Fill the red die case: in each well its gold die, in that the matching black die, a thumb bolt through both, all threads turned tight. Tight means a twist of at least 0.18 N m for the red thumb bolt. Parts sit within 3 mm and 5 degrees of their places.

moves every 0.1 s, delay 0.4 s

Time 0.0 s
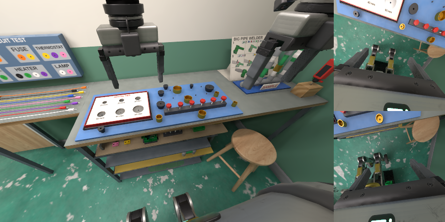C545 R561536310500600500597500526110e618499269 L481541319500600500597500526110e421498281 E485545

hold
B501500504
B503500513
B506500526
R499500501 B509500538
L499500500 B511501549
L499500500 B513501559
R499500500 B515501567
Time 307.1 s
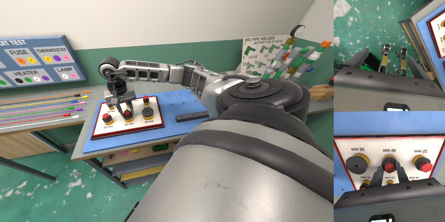C546 R452598342500600500418500443035e523552348 L413543253500600500561500579110e391505186 E447546

R500500500500447500500
R500499500500447500500
R500500500500447500500
R500500500500447500500
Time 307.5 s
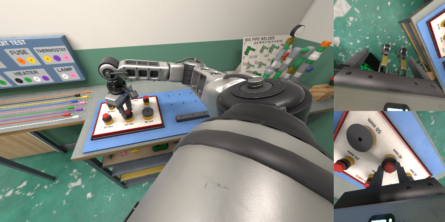C546 R452598342500600500475500403035e523551348 L413543253500600500561500579110e391505186 E447546

R500500500500447500500
R500500500500447500500
R500500500500447500500
R500500500500447500500
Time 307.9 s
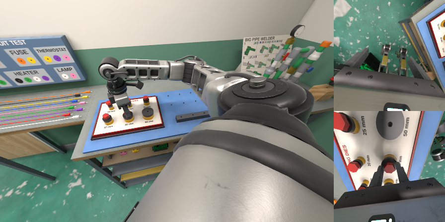C546 R452598342500600500561500421035e523549349 L413543253500600500561500579110e391505186 E447546

R500500500500446500500
R500500500500446500500
R500500500500447499500
R500500500500447499500
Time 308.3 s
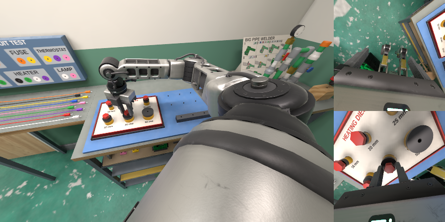C546 R452598342500600500599500489035e524548349 L413543253500600500561500579110e391505186 E447546

R500500500500447500500
R500500500500459500500
R500500500500480500500
hold
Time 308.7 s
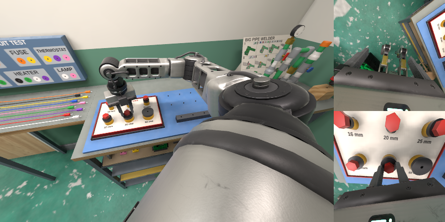C546 R452598342500600500583500556035e524547349 L413543253500600500561500579110e391505186 E447546

hold
R500500500500500500465
hold
hold
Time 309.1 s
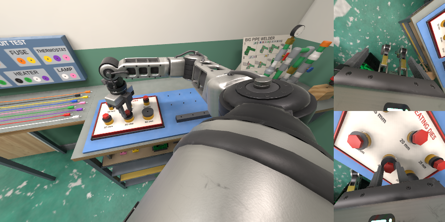C546 R452598342500600500539500592035e524546349 L413543253500600500561500579110e391505186 E447546

hold
R500500500500504500500
R500500500500523500500
R500500500500543500500
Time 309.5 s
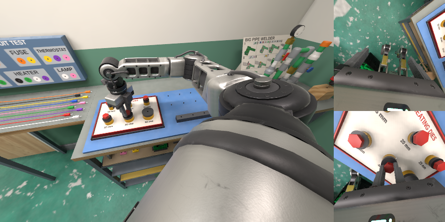C546 R452598342500600500538500592024e524546349 L413543253500600500561500579110e391505186 E447546

R500500500500551500500
R500500500500553500500
R500500500500553500500
R500500500500553500500
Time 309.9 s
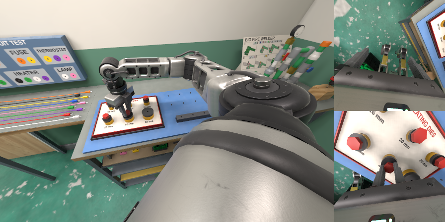C546 R452598342500600500559500581024e524546349 L413543253500600500561500579110e391505186 E447546

R500500500500553500500
R500500500500553500500
R500500500500554500500e500500500
R500500500500554500500
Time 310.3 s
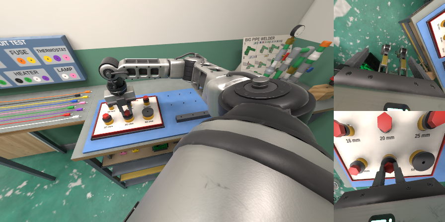C546 R452598342500600500599500514024e523548349 L413543253500600500561500579110e391505186 E447546

R501500500500553500500
R501500500500553500500
R500500500500553500500
R500500500500553500500
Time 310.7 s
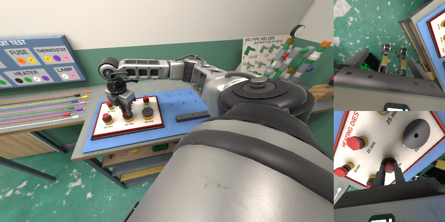C546 R452598342500600500585500447024e523549349 L413543253500600500561500579110e391505186 E447546

R500500500500553500500
R501500500500554500500
R501500500500554500500
R500500500500553500500
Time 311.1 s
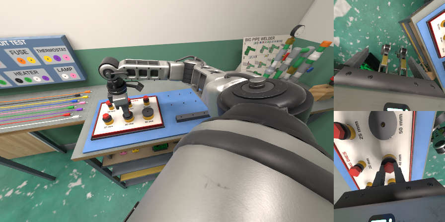C546 R452598342500600500520500402024e523550348 L413543253500600500561500579110e391505186 E447546

R500500500500553500500
R500500500500553500500
R500500500500553500500
R500500500500553500500
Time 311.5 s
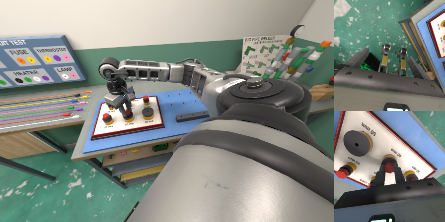C546 R452598342500600500435500424024e523553347 L413543253500600500561500579110e391505186 E447546

R500500500500553500500
R500500500500554500500
R500500500500554500500
R500500500500549500500
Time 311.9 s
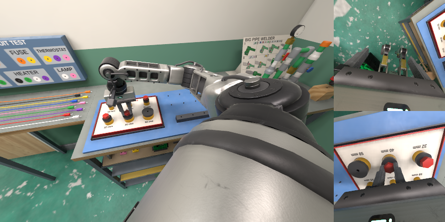C546 R452598342500600500401500484024e523554347 L413543253500600500561500579110e391505186 E447546

R500500500500531500500
hold
hold
hold
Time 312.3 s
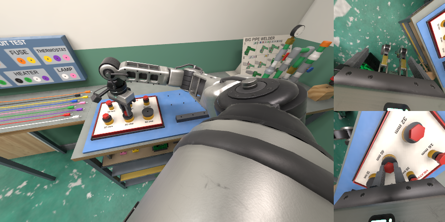C546 R452598342500600500420500560024e523557346 L413543253500600500561500579110e391505186 E447546

R500500500500500500511
hold
hold
hold
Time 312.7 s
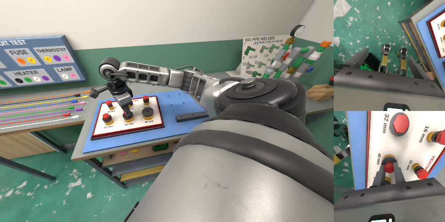C546 R452598342500600500439500580024e522558346 L413543253500600500561500579110e391505186 E447546

R500500500500488500500
R500500500500466500500
R500500500500452500500
R501500500500448500500
